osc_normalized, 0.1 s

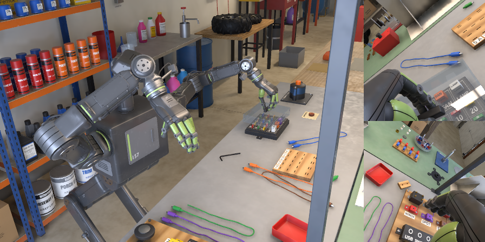R 420 -142 1185, 0 0 -100, 100 0 0, 96, tips 15 -12 123, 21 106 124, 4 106 125, -13 107 122, -28 104 102. L 296 613 976, 4 0 -100, -98 -17 -4, 7, tips 15 -32 125, 25 -53 126, 7 -56 126, -10 -43 56, -22 -42 51. Base. Camera 1031 -797 1676, -61 67 -44, 76 65 -5

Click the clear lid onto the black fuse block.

[0.000, 0.000, 0.000, 0.000, 0.000, 0.000, -1.00, 0.000, 0.000, 0.000, 0.000, 0.000, 0.000, 0.000, 0.000, 0.000, 0.000, 0.000, 0.000, 0.000, 0.000, 0.000, -0.006, 0.016, -0.048, 0.000, 0.000, 0.000, 1.00, 0.007, -0.002, 0.001, 0.000, 0.000, 0.000, 0.000, 0.000, 0.000, 0.000, 0.000, 0.000, 0.000, 0.000, 0.000, 0.000, 0.000, 0.000]
